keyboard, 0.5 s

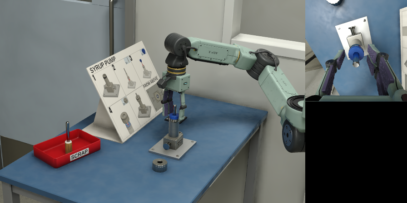R 92 713 1623, 0 100 0, -72 0 70, 51. Camera 852, 1 38 92, 100 -2 0

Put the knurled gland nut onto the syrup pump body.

> r22 s1 q4 z14
